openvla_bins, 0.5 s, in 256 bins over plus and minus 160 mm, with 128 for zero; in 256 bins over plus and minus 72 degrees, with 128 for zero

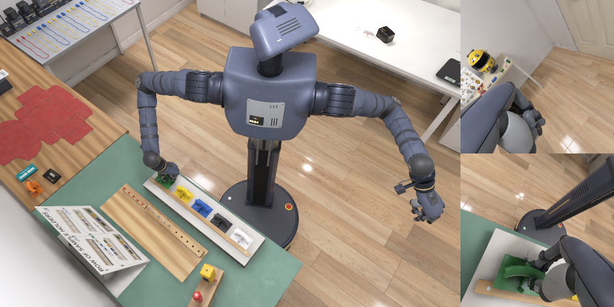R -299 119 1556, -24 70 68, 77 -29 57, 1, tips 14 36 124, 23 51 125, 6 53 125, -10 43 56, -22 41 51. L 650 225 1142, 3 55 83, -53 -70 48, 0, tips 21 -44 80, 18 -47 124, 6 -44 74, -10 -40 66, -22 -38 60. Base. Camera 1444, -3 -55 -84

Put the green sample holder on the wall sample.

131 127 132 126 131 129 1 128 128 128 128 128 128 128 128 128 128 128 128 128 128 128 128 128 128 128 128 128 0 128 128 128 128 128 128 128 128 128 128 128 128 128 128 128 128 128 128
